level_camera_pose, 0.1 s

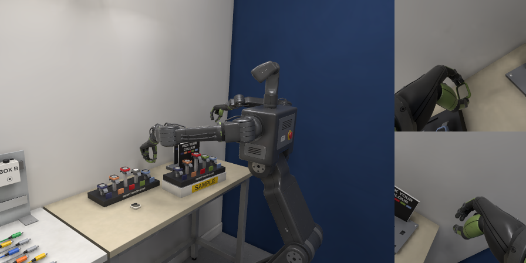R 128 370 1934, -30 93 23, -74 -38 56, 16, tips 15 31 125, 24 62 125, 6 62 125, -10 40 66, -22 39 59. L -253 555 1610, 5 100 7, 78 0 -63, 40, tips 15 -18 124, 23 -73 125, 7 -74 125, -10 -42 56, -22 -42 51. Base. Camera 657, 1 23 97, 100 -3 0
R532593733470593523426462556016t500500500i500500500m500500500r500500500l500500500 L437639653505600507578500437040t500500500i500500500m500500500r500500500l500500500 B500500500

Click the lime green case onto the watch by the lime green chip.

L434635642506600506578499437026t501485498i499508498m500506499r500500501l501500500
